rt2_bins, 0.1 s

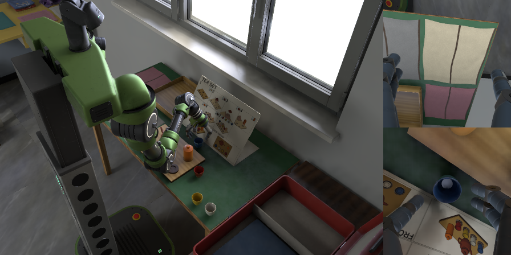R 523 23 76, 0 0 -100, -68 74 0, 69, tips 0 -43 145, 12 42 146, -12 43 147. L 267 622 224, 0 0 -100, -9 100 0, 126, tips 0 75 145, 12 -74 147, -12 -74 147. Base. Camera -243 -979 1338, 42 59 -69, 81 -58 0

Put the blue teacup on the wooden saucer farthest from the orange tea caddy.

0 128 128 125 128 128 128 119 128 129 128 128 128 128 128 128 128 128 128 128 128 128 128 0 128 128 128 128 128 128 128 128 128 128 128 128
